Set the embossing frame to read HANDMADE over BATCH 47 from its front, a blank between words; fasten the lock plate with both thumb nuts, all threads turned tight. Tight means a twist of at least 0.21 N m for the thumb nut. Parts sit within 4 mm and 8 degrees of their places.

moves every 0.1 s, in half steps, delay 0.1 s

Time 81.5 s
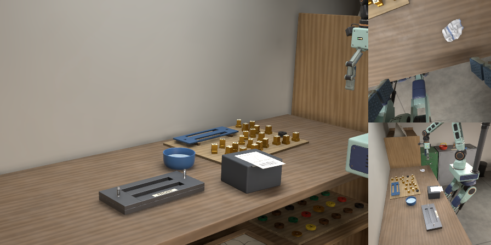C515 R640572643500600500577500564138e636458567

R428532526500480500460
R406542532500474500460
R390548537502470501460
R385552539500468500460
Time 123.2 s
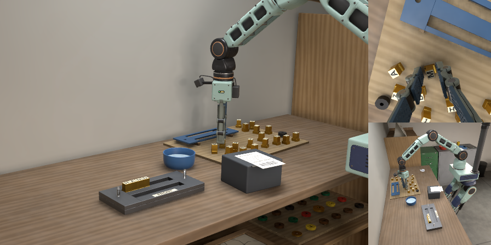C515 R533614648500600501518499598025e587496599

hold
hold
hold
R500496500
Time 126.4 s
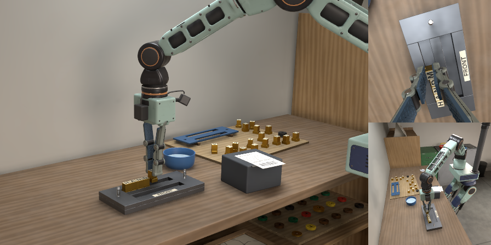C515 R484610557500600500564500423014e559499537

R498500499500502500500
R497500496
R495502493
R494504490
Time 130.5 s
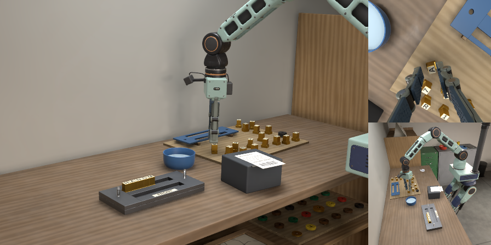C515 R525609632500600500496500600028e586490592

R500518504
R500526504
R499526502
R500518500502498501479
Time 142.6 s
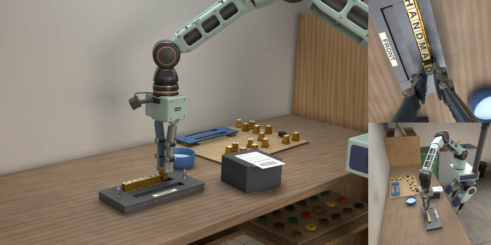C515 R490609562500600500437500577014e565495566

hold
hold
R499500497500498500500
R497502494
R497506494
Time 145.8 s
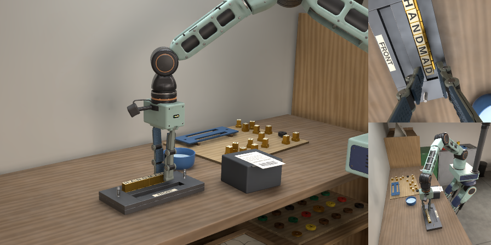C515 R489614562500600500436500577028e563498565

R500472500
R501460503
R504466509500504500500
R509480521500508500500
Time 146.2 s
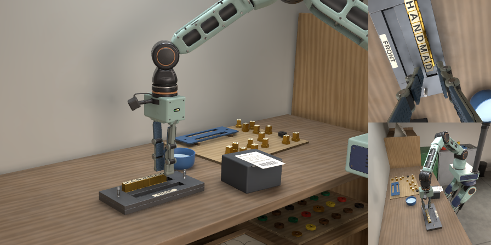C515 R490610562500600500436500577028e565495565

R519486537500514500500
R526484554500520500500
R536486573500528500500
R544488588500534500500
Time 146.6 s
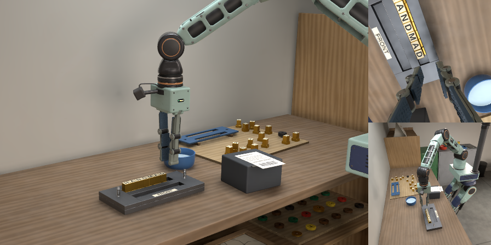C515 R493605568500600500442499582028e569491568

R554490605500540500500
R558490614500544500500
R558494614498544499500
R559496616499544497500
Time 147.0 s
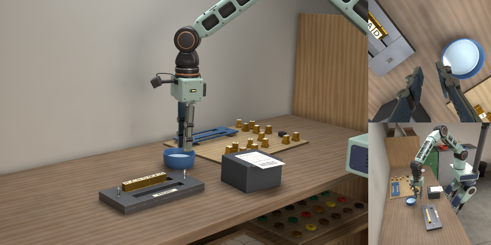C515 R505602591499600500471499596028e577486575

R560498619501544498500
R560498619502546501500
R561500617500546500500
R561500617501544498500
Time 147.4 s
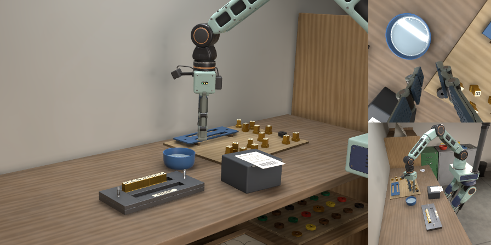C515 R518602617500600500504500600028e584485584

R560500619501544498500
R560500619502546501500
R561500617502546501500
R559500616500544500500
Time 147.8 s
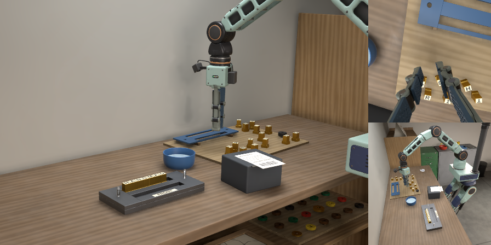C515 R531601643500600500538500593028e589489593

R557502615500542500500
R559504616503544499500
R560508615503544499500
R557512611502542501500
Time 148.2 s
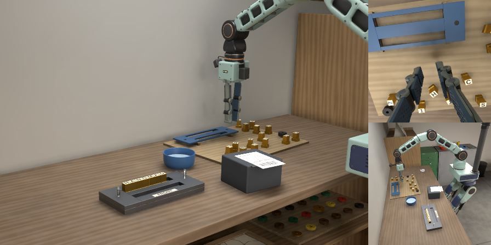C515 R544602668500600500566500575028e592498604

R549516600502538501500
R543516586502534501500
R531516566502526501500
R525518551503518499500
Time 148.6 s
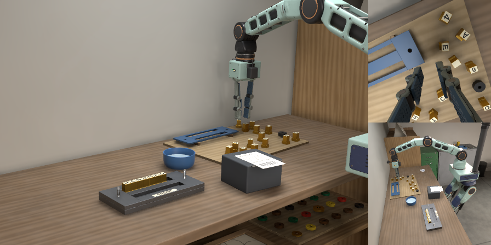C515 R555605690500600500585500552028e595514615

R516520533501512498500
R509518518500508500500
R503510508
hold
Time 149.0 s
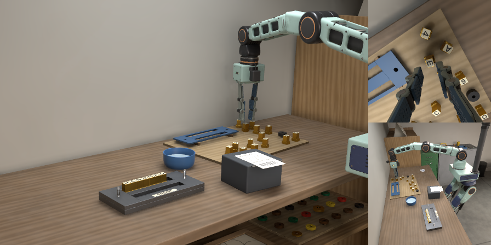C515 R560609698500600500591500542028e597526620

hold
hold
R501512503500498500500
R503522504
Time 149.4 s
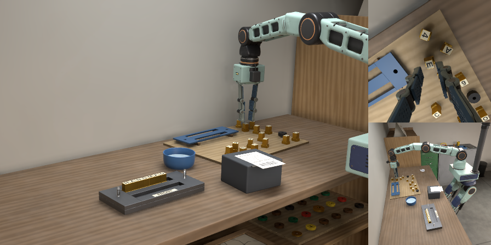C515 R559609698500600500591500542028e597527620

R503526504500498500500
R499522502502498501479
R500514500
R500506500
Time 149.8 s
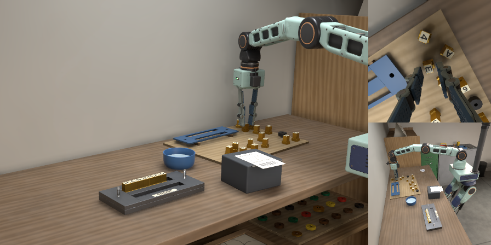C515 R560614699500600500590500544028e597529620

R500500500
hold
hold
hold
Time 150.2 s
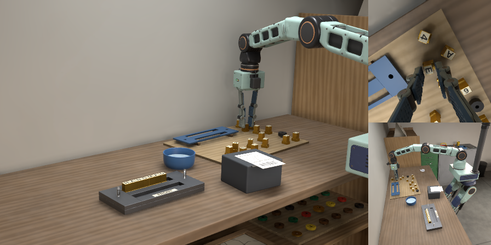C515 R560614699500600501590500544025e597529620

hold
hold
hold
R500494500
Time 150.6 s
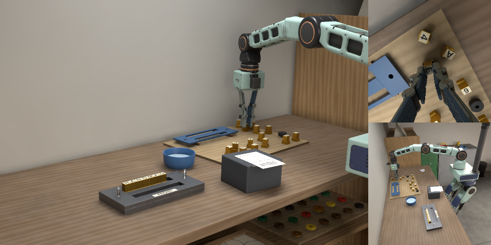C515 R560614699500600501590500544014e597529620

R500470500
R498446499
R497446494500498500500
R493464483498494499500
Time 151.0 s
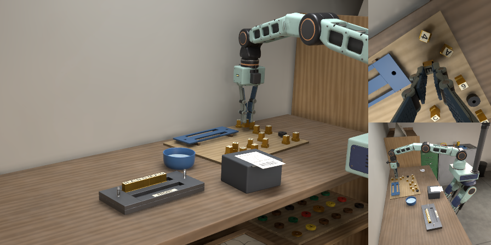C515 R560608699500600501590500544014e597526620

R484474469500488500500
R478476452501482498500
R469476434501474498500
R459478418498468499500
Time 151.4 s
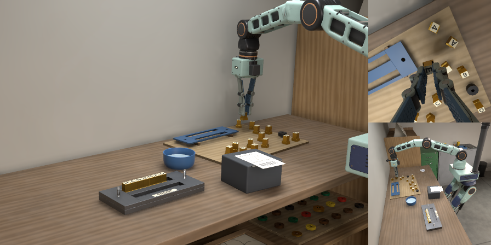C515 R556602692500600501586500551014e596514615

R453480403498464499500
R448484392498458499500
R445490385498456499500
R445494385498456499500
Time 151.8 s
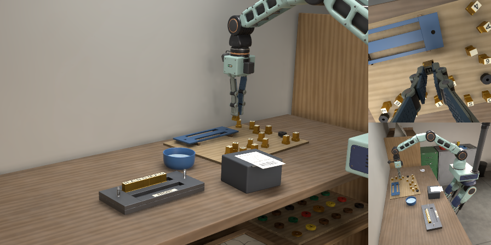C515 R546598672500600501568499573014e593497604

R446498388498456499500
R445500385498456499500
R445500385498456499500
R445500385497456501500
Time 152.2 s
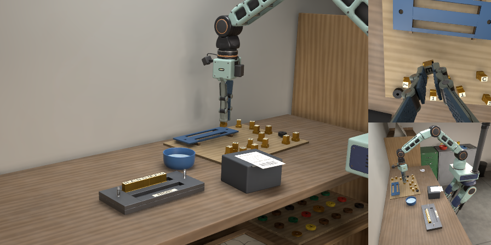C515 R534597647500600501540499592014e590487593

R443500385497456501500
R444498387500456500500
R443500385500456500500
R445500385498456499500
